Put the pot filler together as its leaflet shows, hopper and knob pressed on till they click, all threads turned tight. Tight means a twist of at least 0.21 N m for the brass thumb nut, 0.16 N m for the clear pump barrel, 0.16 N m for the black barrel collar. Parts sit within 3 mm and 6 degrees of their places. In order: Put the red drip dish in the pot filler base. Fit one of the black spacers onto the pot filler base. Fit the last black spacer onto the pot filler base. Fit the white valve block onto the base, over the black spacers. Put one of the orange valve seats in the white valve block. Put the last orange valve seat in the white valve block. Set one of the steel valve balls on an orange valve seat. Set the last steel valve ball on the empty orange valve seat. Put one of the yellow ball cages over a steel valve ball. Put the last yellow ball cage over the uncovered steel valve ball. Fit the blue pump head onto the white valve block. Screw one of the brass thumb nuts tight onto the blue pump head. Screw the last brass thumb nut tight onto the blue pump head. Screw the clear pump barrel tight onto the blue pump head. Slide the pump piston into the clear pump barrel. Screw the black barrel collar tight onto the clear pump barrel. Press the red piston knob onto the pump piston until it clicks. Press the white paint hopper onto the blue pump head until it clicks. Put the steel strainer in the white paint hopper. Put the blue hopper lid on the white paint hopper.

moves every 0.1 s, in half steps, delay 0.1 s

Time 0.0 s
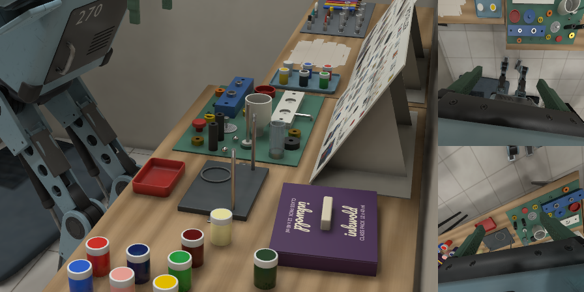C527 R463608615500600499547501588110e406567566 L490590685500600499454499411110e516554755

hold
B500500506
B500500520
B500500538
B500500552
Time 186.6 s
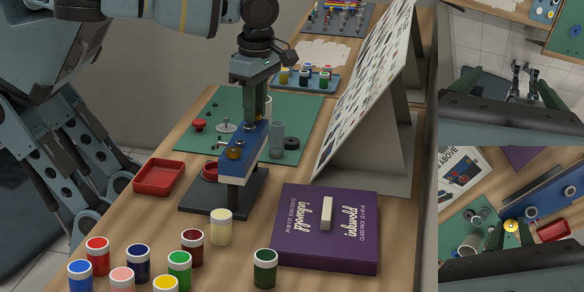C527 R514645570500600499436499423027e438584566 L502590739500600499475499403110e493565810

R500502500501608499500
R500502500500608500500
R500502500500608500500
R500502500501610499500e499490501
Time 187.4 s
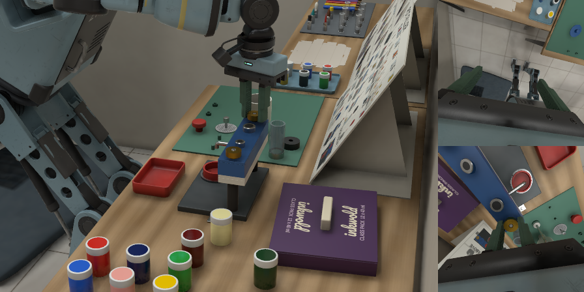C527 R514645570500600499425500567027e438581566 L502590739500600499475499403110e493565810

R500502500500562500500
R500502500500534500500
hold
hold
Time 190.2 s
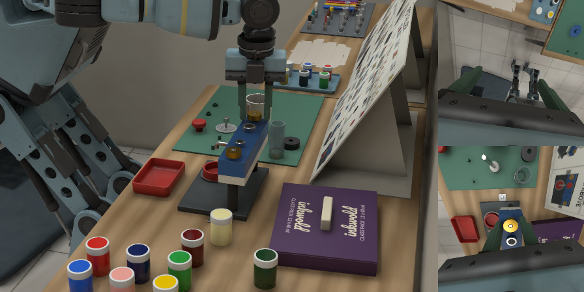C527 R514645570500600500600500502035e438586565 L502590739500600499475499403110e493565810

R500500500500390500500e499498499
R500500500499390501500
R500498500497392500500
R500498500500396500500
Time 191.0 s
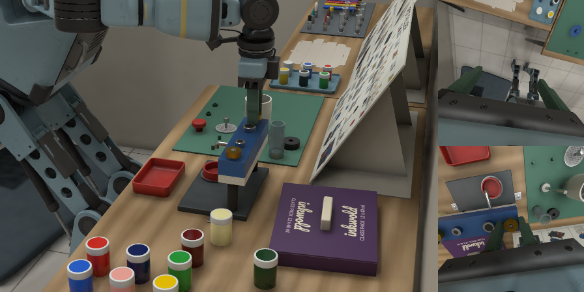C527 R514646570500600500519500598027e438588565 L502590739500600499475499403110e493566810

R500500500500574500500
R500500500500598500500
R500500500500608500493
R500500500501610501504
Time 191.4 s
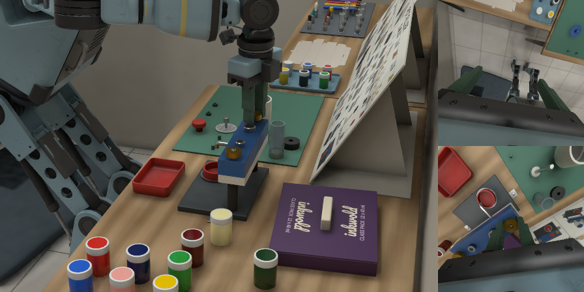C527 R514646570500600499570501572026e438587565 L502590739500600499475499403110e493566810

R500500500503610500500e503496500
R500500500501610499500
R500500500500610500500
R500500500500610500500e503494500
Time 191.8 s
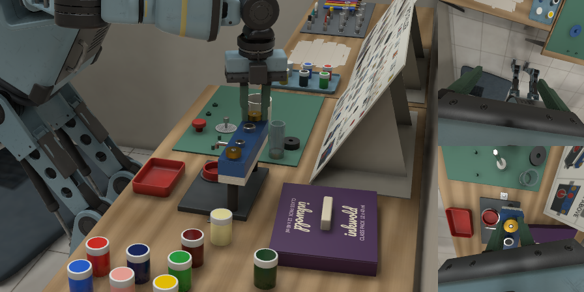C527 R514646570500600500600500498026e438587565 L502590739500600499475499403110e493565810

R500500500500610500500
R500500500500610500500
R500500500501610499500e500494500 Le500502500
R500500500501610499500
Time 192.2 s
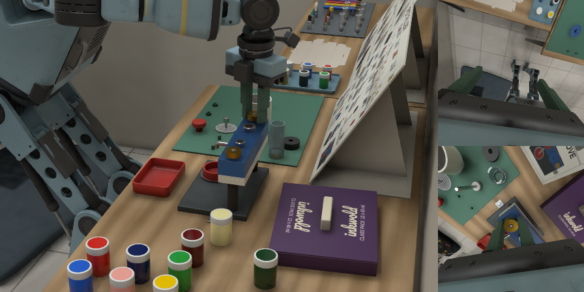C527 R514646570500600499567500426026e438586565 L502590739500600499475499403110e493565810

R500500500501610501500
R500500500501610501500
R500500500500610500500e500490503
R500500500501610499500
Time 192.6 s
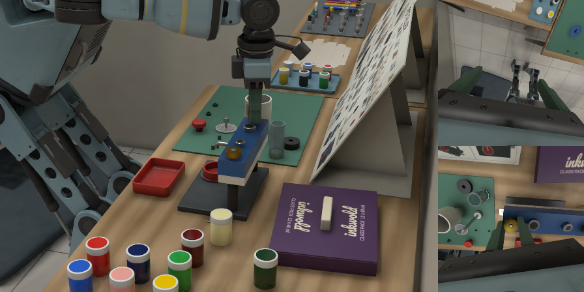C527 R514646570500600499492499400026e438585565 L502590739500600499475499403110e493565810

R500500500501610499500
R500500500500610500500
R500500500500610500500
R500500500503610500500e499492501
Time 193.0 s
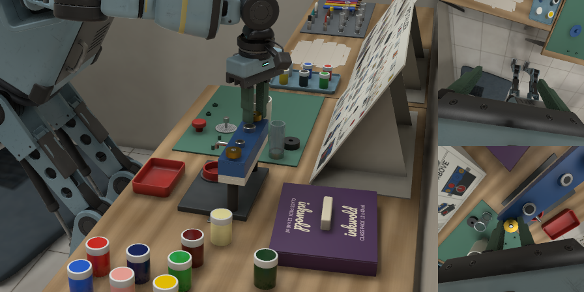C527 R514646570500600499422499437026e438584566 L502590739500600499475499403110e493565810

R500500500503610500500
R500500500500610500500
R500500500500610500500
R500500500500610500500e500488503
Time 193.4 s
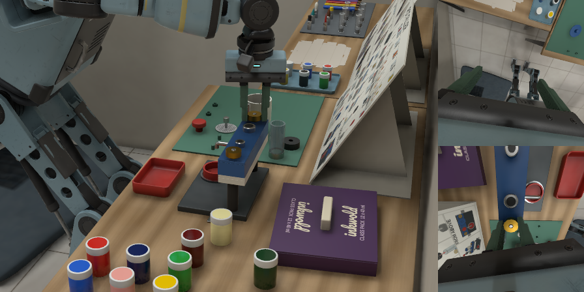C527 R514646570500600499401500513026e438583566 L502590739500600499475499403110e493565810

R500500500500610500500
R500500500500606500500
R500500500500586500500
R500500500501562499500
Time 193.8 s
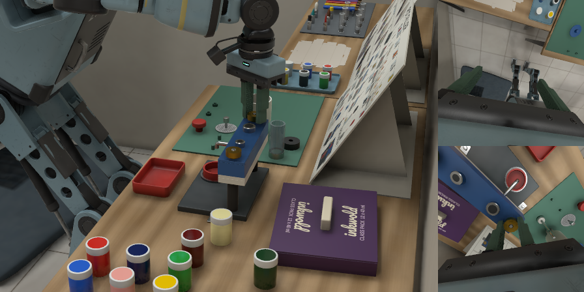C527 R514646570500600499439501579026e438581566 L502590739500600499475499403110e493565810

R500500500501534499500
R500500500501512501500
hold
R500500500500500500500
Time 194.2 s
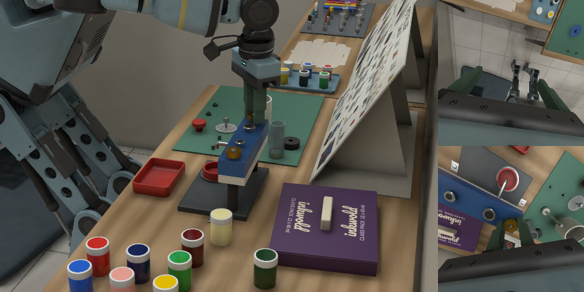C527 R514646570500600499458500591026e438581566 L502590739500600499475499403110e493565810

hold
hold
R500500500500478500510
R500500500500452500509
R500500500500424500500e500502500
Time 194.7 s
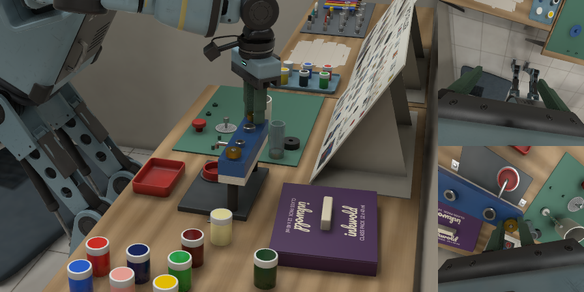C527 R514646570500600500452500588027e438581566 L502590739500600499475499403110e493565810

R500500500500402500500
R500500500499392499500
R500498500499390499500
R500502500499390501500e501500501
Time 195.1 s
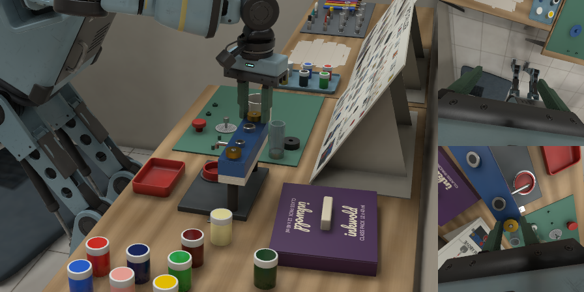C527 R514646570500600500408500540035e438582566 L502590739500600499475499403110e493566810

R501500501500390500500
R501498501500390500500
R499500499499390499500
R499500499499390499500
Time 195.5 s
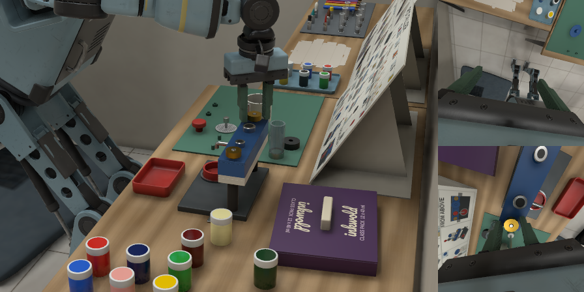C527 R514646570500600500408500460035e438583566 L502590739500600499475499403110e493565810

R500502500500390500500e500502500
R501500501500390500500
R501500501499390499500
R500500500497392500500
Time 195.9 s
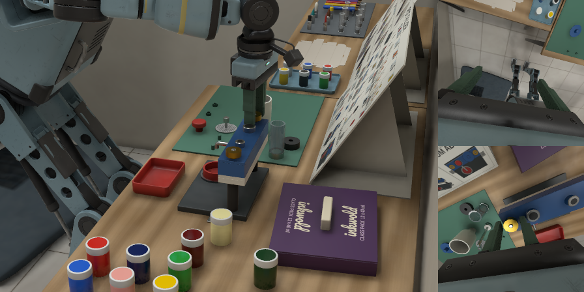C527 R514646570500600500466500406035e438584566 L502590739500600499475499403110e493565810

R500500500499390501500e501502501
R500500500500390500500
R500500500500390500500
R499500499500390500500
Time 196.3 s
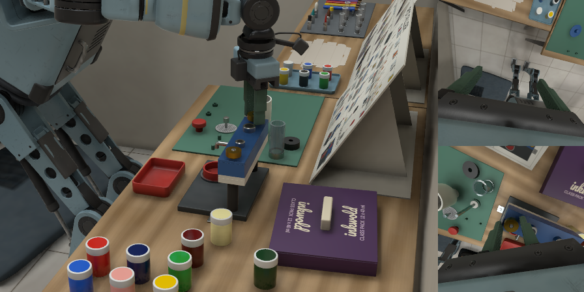C527 R514646570500600500545500411035e438585565 L502590739500600499475499403110e493565810

R501500499500390500500e501502499
R500500500499390499500
R500500500499390499500
R500502500499392501500e500500500
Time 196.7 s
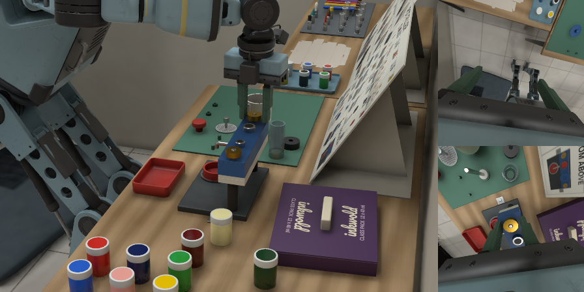C527 R514646570500600500596500472035e438586565 L502590739500600499475499403110e493565810

R500500500499390501500
R500498500500390500500
R500500500500390500500
R500500500500390500500
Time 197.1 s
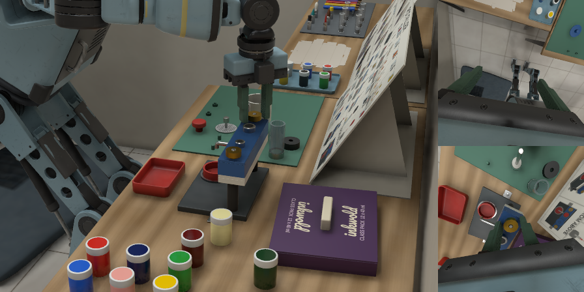C527 R514646570500600500587500550035e438587565 L502590739500600499475499403110e493565810

R500500500500394500500e500498500
R500500500499414499500
R500500500499440499487
R499502499500488500500
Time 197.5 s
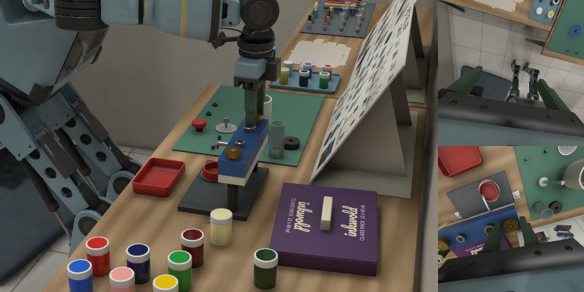C527 R514646570500600500530500595035e438588565 L502590739500600499475499403110e493565810

R500500500501536501500
R500500500501574501500
R500500500500598500500
R500500500500608500495e500492500
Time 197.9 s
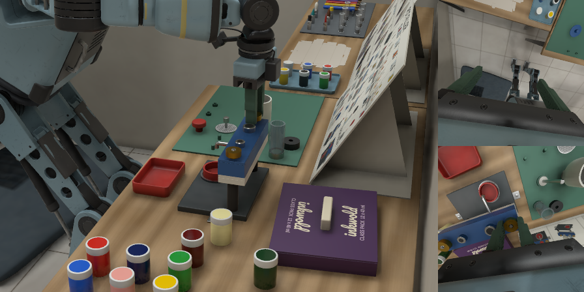C527 R514646570500600500546500589026e438588565 L502590739500600499475499403110e493565810

R500500500500610500500
R500500500503610500500
R500500500503610500500
R500500500501610499500e501492499
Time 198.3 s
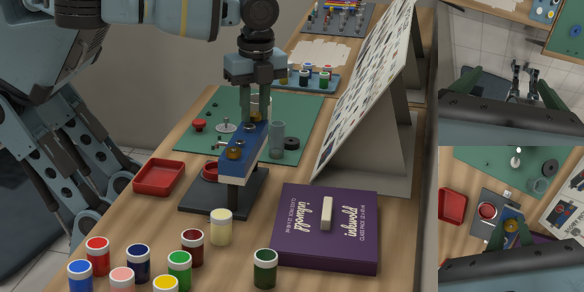C527 R514646570500600499596500528025e438587565 L502590739500600499475499403110e493565810

R500500500500612500500
R500500500500610500500
R500500500500610500500
R500500500501610499500e500492500 Le500502500
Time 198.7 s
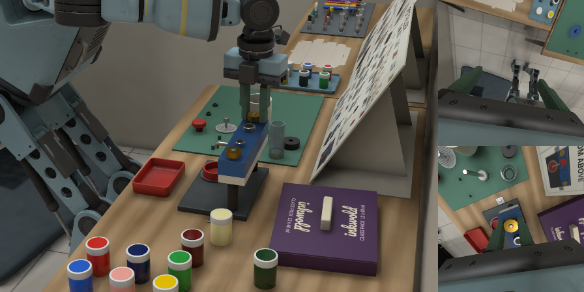C527 R514646570500600499587500450025e438586565 L502590739500600499475499403110e493565810

R500500500501610499500
R500500500500610500500
R500500500501610501500
R500500500503612500500
